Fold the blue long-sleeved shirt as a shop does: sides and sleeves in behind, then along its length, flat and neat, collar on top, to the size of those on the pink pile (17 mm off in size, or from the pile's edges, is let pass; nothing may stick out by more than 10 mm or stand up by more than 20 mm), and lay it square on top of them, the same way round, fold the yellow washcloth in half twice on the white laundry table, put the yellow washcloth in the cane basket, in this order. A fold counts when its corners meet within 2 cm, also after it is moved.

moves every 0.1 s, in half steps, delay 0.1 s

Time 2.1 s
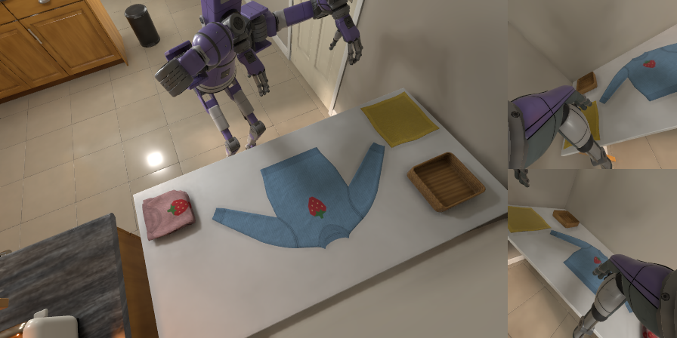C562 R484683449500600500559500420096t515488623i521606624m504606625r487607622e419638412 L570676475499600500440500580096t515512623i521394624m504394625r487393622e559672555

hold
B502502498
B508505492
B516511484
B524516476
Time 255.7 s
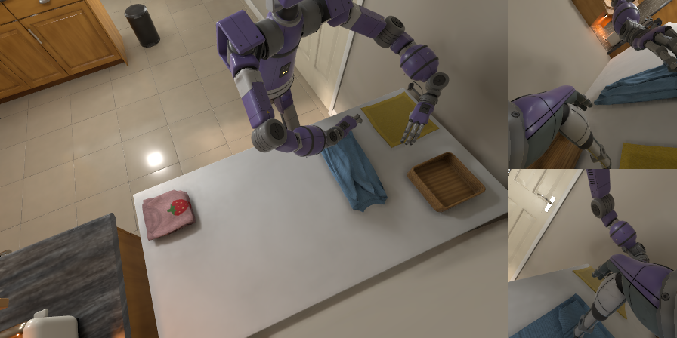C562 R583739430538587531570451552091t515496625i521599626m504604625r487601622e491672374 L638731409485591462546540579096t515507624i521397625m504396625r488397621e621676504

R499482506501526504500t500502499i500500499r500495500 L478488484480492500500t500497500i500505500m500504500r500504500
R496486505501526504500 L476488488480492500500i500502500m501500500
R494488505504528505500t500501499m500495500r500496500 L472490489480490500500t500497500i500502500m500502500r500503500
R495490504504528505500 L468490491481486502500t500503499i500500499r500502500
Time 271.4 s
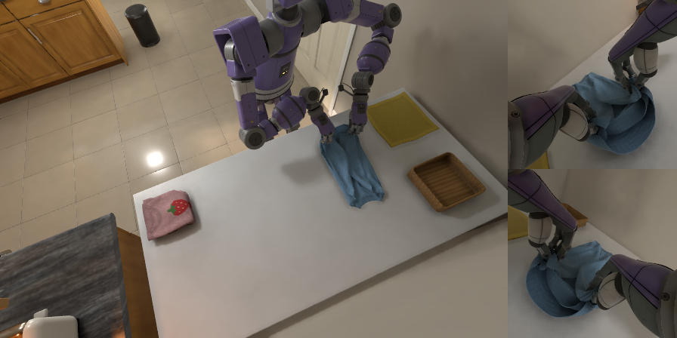C562 R558741418511599499551494414000t507547621i520552624m503563627r487551622e476708401 L586741426491599493495506600000t514456622i522443626m503443625r488449622e621671518

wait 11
R498506501 L500506503
R500510503 L500510503
R499516506 L498516504
R499518506502500499500 L498518504503500500500
R499520506 L496520505
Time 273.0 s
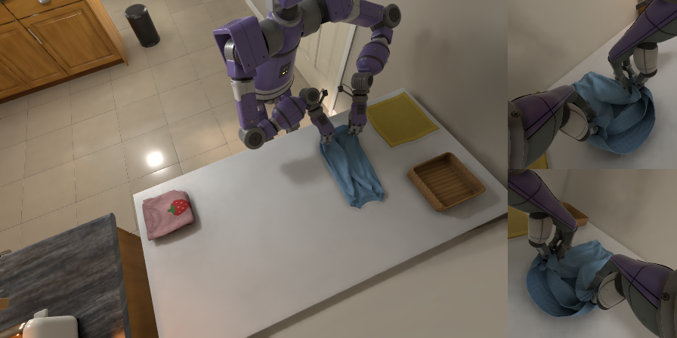C562 R557744419511599500551494414000t507547621i520552624m503563627r487551622e475708402 L585744427491599494495505600000t514456622i522443626m503443625r488449622e621673518

R499522506 L495522504
R499524506501500502500 L496522505
R499522506 L499522506503502500500
R500520507503500500500 L498520504
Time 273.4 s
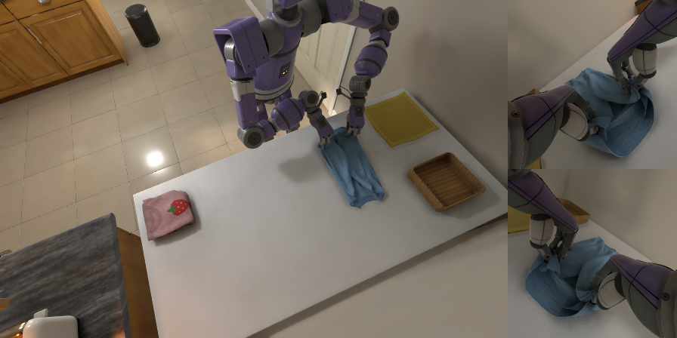C562 R557748420510599500551495414000t507547621i520552624m503563627r487551622e474709404 L585748428491599495495505600000t514456622i522443626m503443625r488449622e620675517

R499520506 L498518504
R498516504 L496516505
R498512504 L498514504t505469483
R498510504t511520491i500488494m501486494r500501500 L501510504t504477489i497517492m501508497r499498500
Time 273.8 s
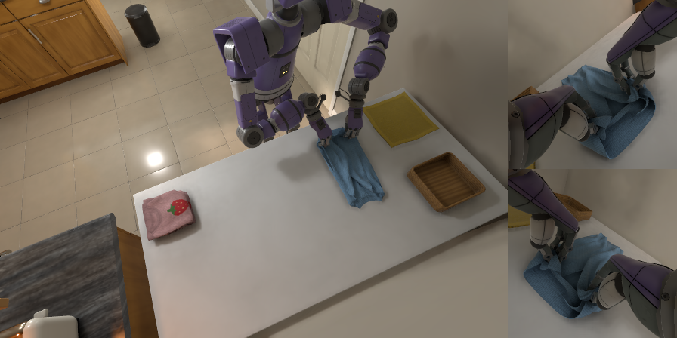C562 R557752421511599501551496414000t507547621i520552624m503563627r487551622e473710405 L584752429491599496496504600000t514456622i522444626m503443625r488449622e619676517

R498508507t509503500i501498499m501492497r500505500e500500497 L500506507t502494498i498507497m501503499r499495500
R494506509t508487503i501508501m501498498r500508500 L500504510t501510502i499496500m501496501r500489500
R494506509t509488503i500507501m501495498 L500504510t502508502i501499500m501499501r500494500
R494506509t509482503i499512501m500501498r500509500 L500504510t502514501i501493499m501493500r500491500
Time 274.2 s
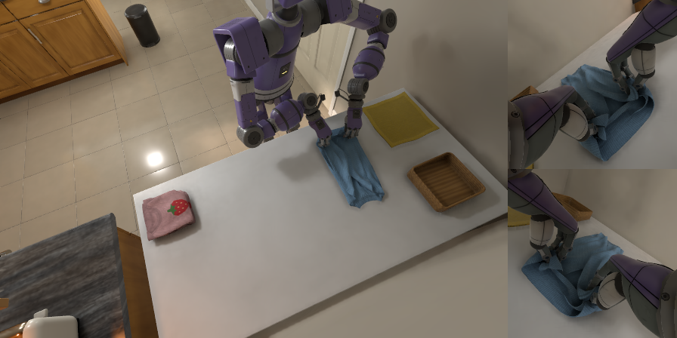C562 R556753423511599501551496414006t513538623i521558625m504561625r487558622e473710405 L584753431491599496496504600007t515463624i521441626m504441625r487441622e619676519

R494504509t504491501i500505500m500500499r500503500 L500504510t501508501i501497500m500497501r500498500
R494502509t500492500i500507500m500507500r500507500 L500502510t500508500i500492499m500491500r500494500
R495502506t499497500i500502500m500504500r500503500 L500502510t499502500i500495500m500494501r500498500
R495502506t498492500i500507500m500510500r500508500 L500504510t499506500i500490499m500489500r500492500
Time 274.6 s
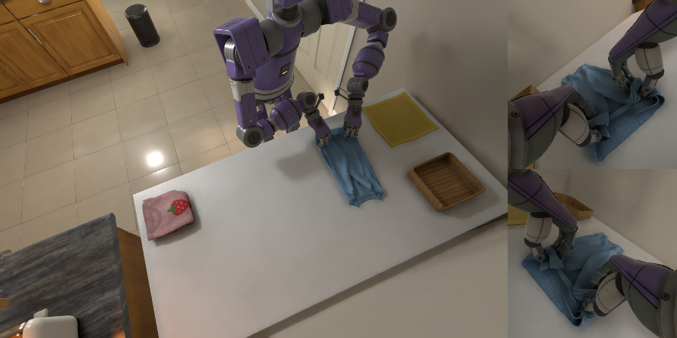C562 R556753425511599501551496414022t516528624i521565625m504565624r487565621e473711406 L584753433491599496496504600023t515472625i521434625m504434625r487435622e619675520

R495502506t498494500i500503500m500507500r500504500 L500502510t500502500i500494500m500493501r500496500
R494502509t498488500i500507500m500512501r500508500 L500502510t500507500i499489500m500488500r500492500
R496500508t499492500i500503500m500508501r500504500 L499502508t500503500i499494500m500492500r500497500
R495500506t499487500i500508500m500512501r500508500 L499502508t500508500i499490500m500488500r500492500
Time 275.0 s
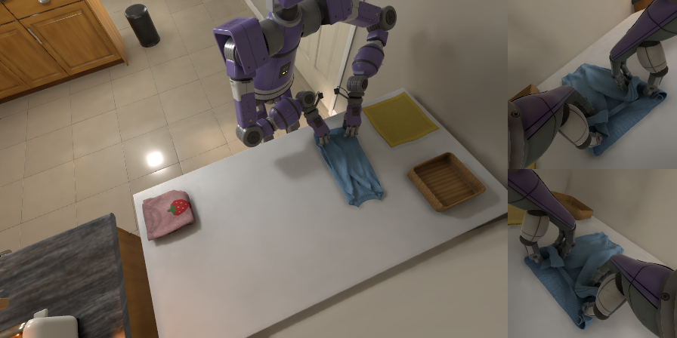C562 R555753426510599501551496414036t515521624i521571625m504573624r487571621e472711407 L584753434491599496496504600036t515476624i521425625m504426625r487429622e619675522

R496502505t500487499i500507500m500512500r500508500 L500500507t500508500i500490499m500488500r500492500
Rt500489499i500506500m499511500 Li500491500
L500500500501500502500t500504500
Rt501499501i500498500r500500501 Li500503501m499498501
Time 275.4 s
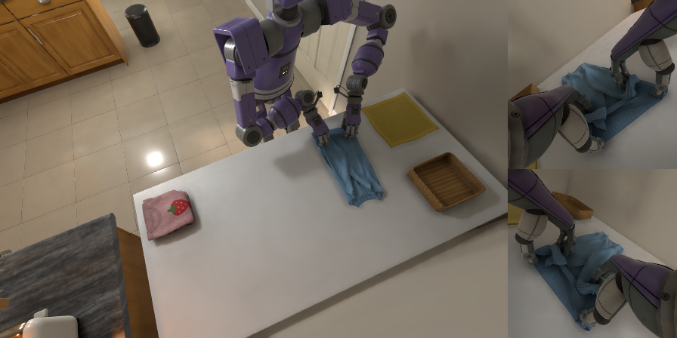C562 R554753427510599501551496414057t514510623i521578625m504585624r487579621e472711407 L584753436491599496496504600055t515484624i521414624m504414624r487421622e619674522

Rt501518499i500490499m500495500r500497500 Li500506501m499501501
Rt502533495i499483497m501489499 L500502500i500506501m499503501
Rt503539490i499480495m501487499 Li500504500m500504501
Rt502525493i500486497m500488499r500494500 Li500503500m500504501
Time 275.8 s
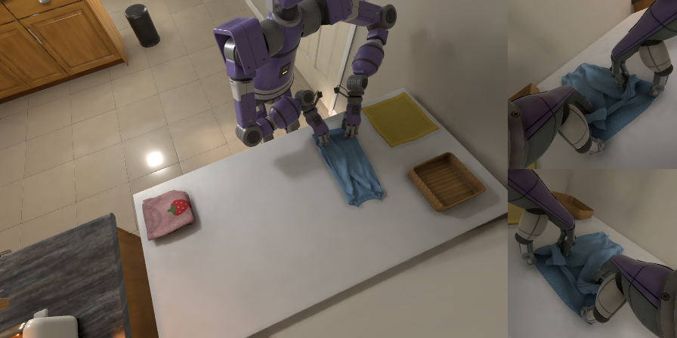C562 R554753427510599501551496414027t516531621i521566623m504580624r487577621e472711407 L584753435490599496496504600053t515485624i521419626m503415625r487420622e619674522

Rt500505500i500494500m500491500r500491500 Li501503500m500504500
R498500501t499495504i500497501r500490500 Lm500504500
Rt499493504m500497501r500491500
Rt499494503i500498501m500498501r500493500 Lm500503500
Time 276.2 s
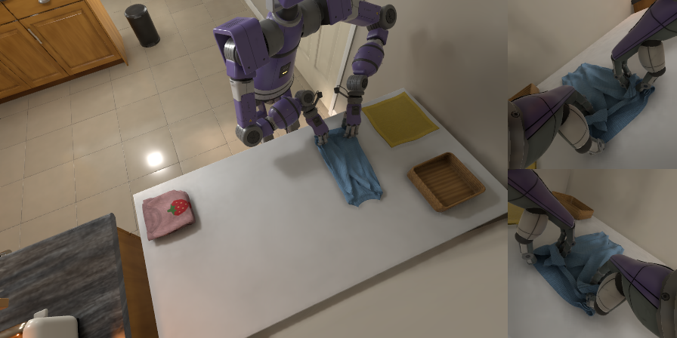C562 R554753427510599501551496414011t516539621i521560624m504570624r487567621e472711407 L584753435490599496496504600050t515485625i521422626m504419625r487420622e619674522

Rt500495502i500499501m500498501r500495500
Rt500496501r500496500
Rm500498500r500496500 Li499500500
Rm500498500 Li499499500
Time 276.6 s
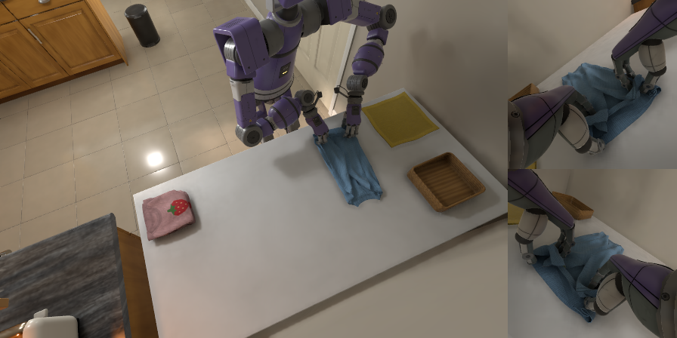C562 R554753427510599501551496414016t516533623i521559625m504568625r487561622e472711407 L584753435490599496496504600049t515485625i522422626m504421625r487420622e619674522

Rt499498500 Lm501502500
Ri500501500
Li500499500
Rt500498501 Lm500501500
Li500499500
Rt500497501i500503501m500501501r500502500 Lt500501500i500498500m500499500r500499500
R500500500t500492501i501510502m500506501r500511501 L500500500
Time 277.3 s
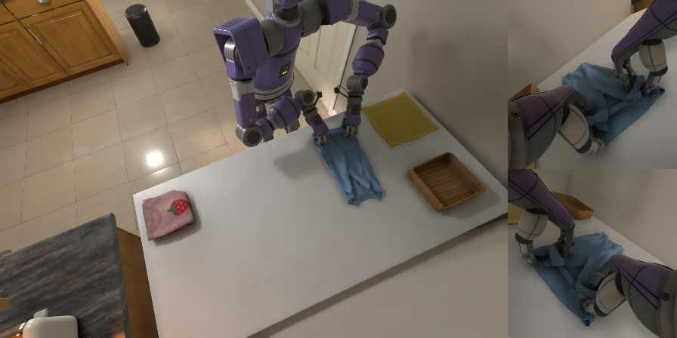C562 R554753427510599501551496414020t515529624i521560625m504568625r487559622e472711407 L584753435490599496496504600049t515485625i521421625m504421625r487420622e619674522

Rt500486500i500517501m500511500r500515500 Li500498500m499499500
Rt500486500i500517500m500512500r500518500 L500500500
Rm500510500r500513499
Rt500495500m500508500 Lm500499500
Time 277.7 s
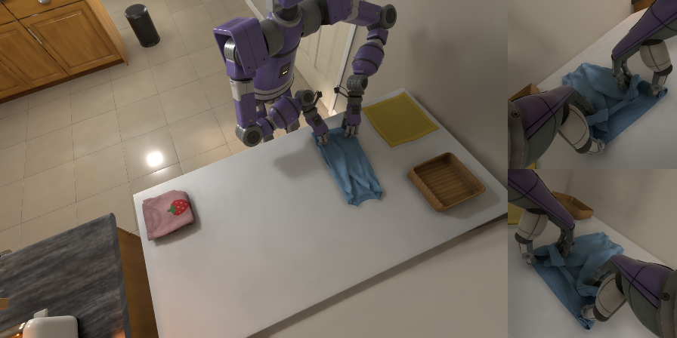C562 R554753427510599501551496414049t515516624i521579626m504579625r487579622e472711407 L584753435490599496496503600051t515486625i521419625m504420625r487419622e619674522

Rt500497500
Rt500497500 Li500501500
Rt500497500
Rt500497500 Lt500501500i501500500
R500500500t500496500i500501500m499501501r500501500 L500500500i500499500m500498501r500499500
R500496500 L500496500
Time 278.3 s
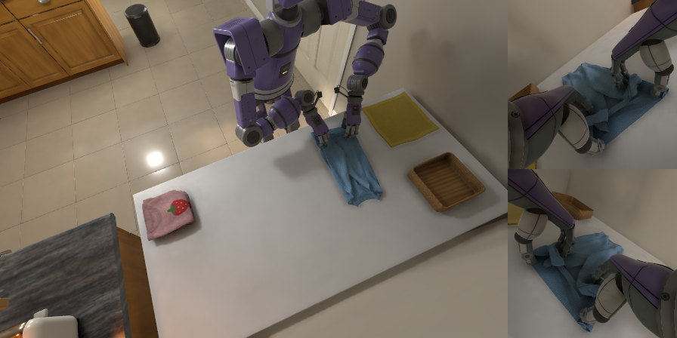C562 R554753427510599501551496414053t515513624i521580626m504583625r487581621e472711407 L584753435490599496496503600051t515486625i521420625m504420625r487419622e619674522

R500490500t500496500i500502500m499502501r500502500 L500490500
R500484500t500496500 L500484500m500498500
R500472500t500499500m501500500 L499474498m500500499
R500458500i500502500r500502500e510494490 L500462497
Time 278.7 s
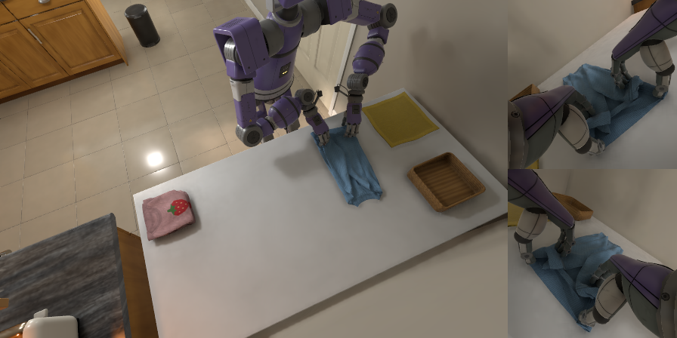C562 R554749427510599502551496414059t515509624i521582626m503585626r487583621e473711407 L584749435490599496496503600053t515487625i521419625m504418626r487419622e619672523

R499458498500498500500e510492487 L499460496
R499462498500496500500e507494490 L500466493500502500500
R496470498496490498500e498492484 L502476489500506500500
R495476494492480496500i500501500 L503480480497510500500
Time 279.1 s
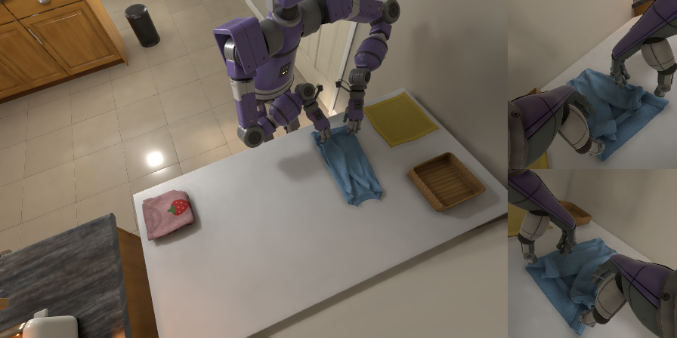C562 R554741427511599501553495415059t515510624i521584626m504584626r487584621e474709404 L584742434490599496497504600053t515487625i521419625m504419625r487419622e621669522

R494482489492472496500t500499500m500501500r500501500 L503486468497514500500
R493482485491470494500 L504488456497516500500
R494484482491470494500t500498500i500502500m500502500r500502500 L507488450497516500500e511500459
R495486481491470494500t500499500i500501500m500501500r500501500 L506490445497516500500e511500452
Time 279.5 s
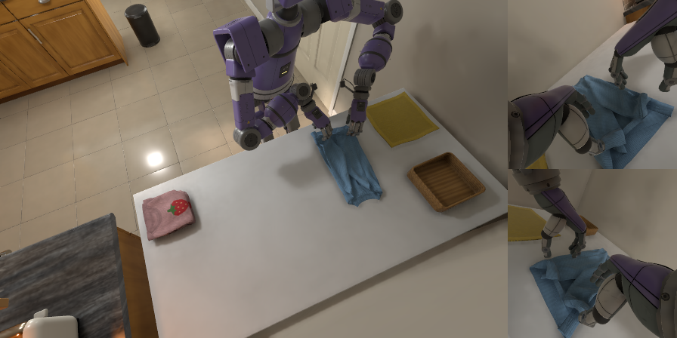C562 R552736423515599496571486430061t515509624i521585626m504585626r487585621e468704396 L585738425490599495509506599053t515487625i521419625m504419625r487419622e623669516

R497490480491470494500t500498500i500502500m500502500r500502500 L505492444497516500500e510502450
R498494481491470494500t500499500i500501500m500501500 L504496446496514501500e506502452
R499498483492470493500t500498500i500502500m500502500r500502500 L506500448497514500500
R503500485494472492500t500499500i500501500m500501500 L506500448499514498500
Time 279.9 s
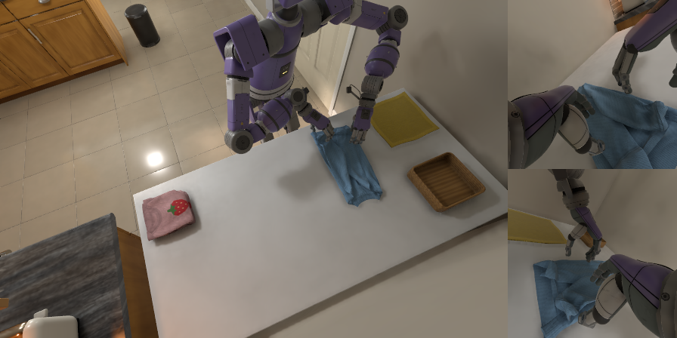C562 R552734419521598493584479450064t515507624i521586626m504586626r487587621e460696388 L586737413490599494521508598053t515487625i521419625m504419625r487419622e624669504

R503502485494472492500t500498500i500502500m500502500r500502500 L502504450502514499500
R505500484493472490500t500499500i500501500m500501500r500501500e472464473 L502506446502514499500
R505502484494472489500t500498500i500502500m500502500r500502500 L501508449502514499500
R505502484494472489500t500499500i500501500m500501500r500501500 L501510449502514499500
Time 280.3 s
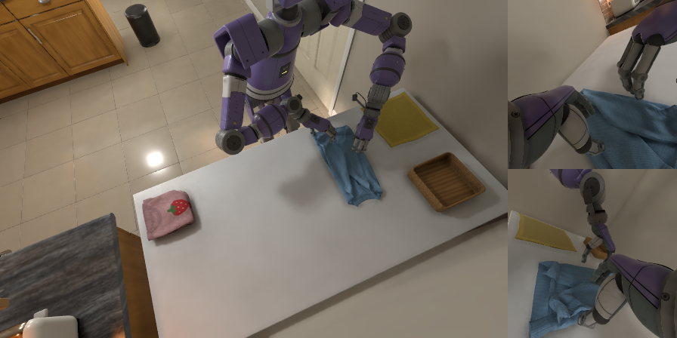C562 R553735416529596494591471470067t515506624i521588626m504588626r487589621e454689383 L587739401490599496531507595053t515487625i521419625m504419625r487419622e624670492

R505502484496472491500t500497500i500502500m500502500r500502500 L500512457502514499500
R505502486496474491500t500499500i500501500m500501500 L500512467503514500500
R505502486496474491500t500498500i500502500m500502500r500502500 L502514476502510499500
R505502486498474491500 L501516484500506500500
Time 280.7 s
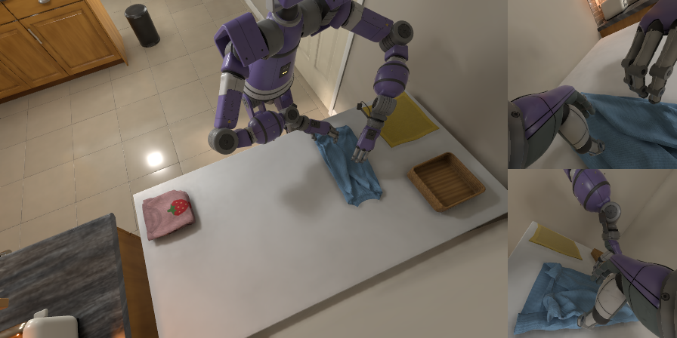C562 R555735413536593496593464488071t515504624i521590626m504590626r487590621e450683381 L587741394490599499540505592053t515487625i521419625m504419625r487419622e622671482

R506502488500474493500t500498500i500502500m500502500r501502500 L500518493500504500500
R507502490501474492500 L501520494
R508502491501474492500t500498500r500501500 L501522494
R510502490501476492500i500501500m500501500r500501500 L499522496
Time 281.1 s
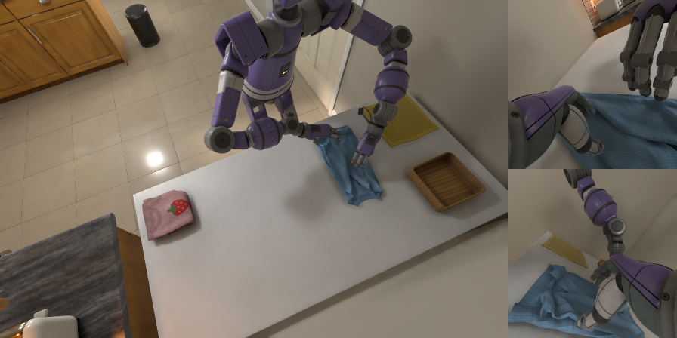C562 R556736411542591504591458507074t515502624i521591626m504591626r488592621e449678378 L587745392490600499542505591053t515487625i521419625m504419625r487419622e621673480

R511502492502478493500m500501500 L500524497
R511502494501478494500t500499500 L499524498
R508502497499484496500 L502518499
R502500499500492497500 L500508500
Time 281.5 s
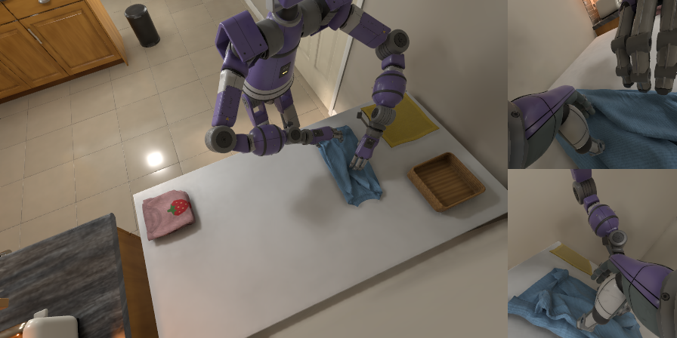C562 R559736409545589512586453522076t515501624i521592626m504592626r488593621e452675375 L587750391490600499542505591053t515487625i521419625m504419625r487419622e619676479

R500500500
hold
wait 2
Rt501500500i500501499
Rt519510501i501509498m500505500r500502500
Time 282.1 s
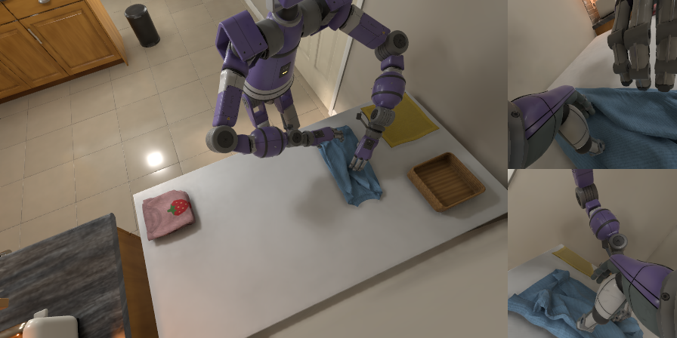C562 R559736409545588512585453523077t515501624i521592626m504592626r488593621e452675375 L587751391490600499542505591053t515487625i521419625m504419625r487419622e619676479

Rt547536493i502525492m500519499r499512499
Rt556562476i504539482m500544490r498523495
Rt535578458i504538477m500550481r496540484
Rt496573454i503523483m500539478r496534483
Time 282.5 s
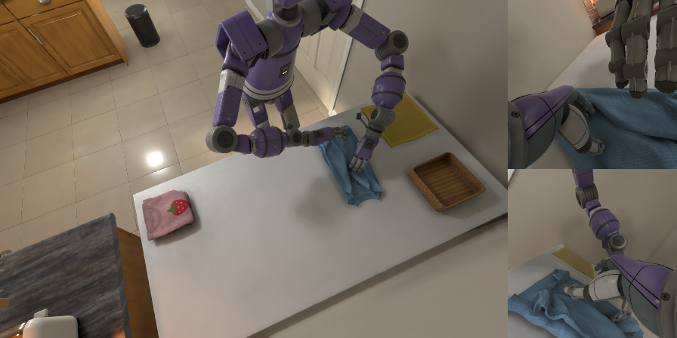C562 R559736409545588512585453523053t577570596i525635606m504641613r485626613e452675375 L587751391490600499542505591053t515487625i521419625m504419625r487419622e619676479

Rt482547468i502510491r497523486
Rt488519486i501506493m500507493r499510491
Rt493506497r499507493
R503504500t495502501 L500498500
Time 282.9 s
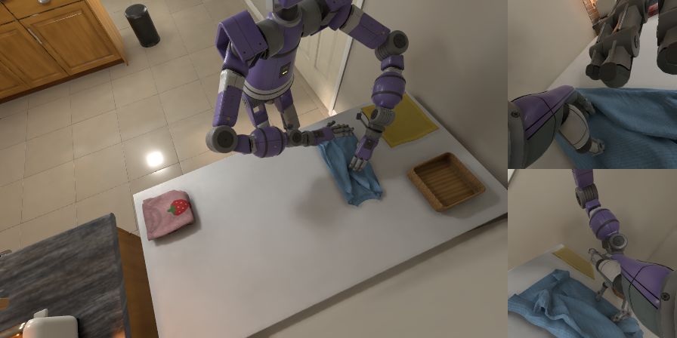C562 R559736409545588512585453523030t559603574i527643597m504653602r483643599e452675375 L587751391490600499542505591053t515487625i521419625m504419625r487419622e619676479

R510518507i500501499 L497494500
R520532513 L494488499
R525540513500500497500t501500500 L493486498
R525544513502498496500 L492486499
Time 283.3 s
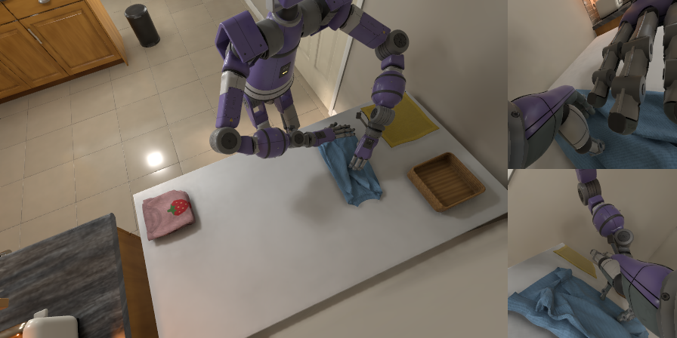C562 R563742411546588513585452523030t556604575i527643597m504653602r482645598e456681378 L586749391490600499542505591053t515487625i521419625m504419625r487419622e619675479

R524546515t499500500 L490490497
R525548513500498497500t497501500 L489494496
R522548513 L485498497
R521548511t496502500 L483500498e500496493
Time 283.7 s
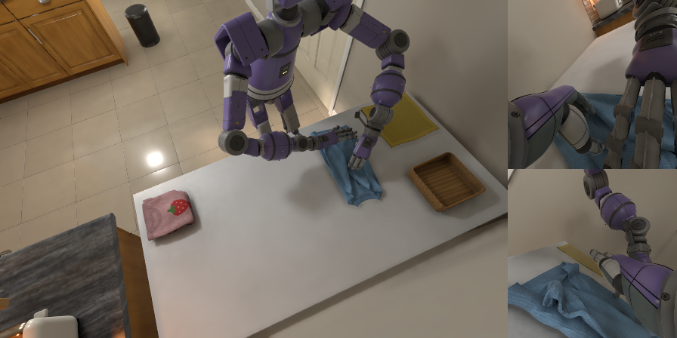C562 R568753415547587514583451524029t555604575i527643597m504653602r482645598e461691383 L583747391490600499542505591053t515487625i521419625m504419625r487419622e619675478

R517544509t501500500 L486502498
R514542509 L488502497
R510538507 L490506500
R506532505t502499500 L493510500
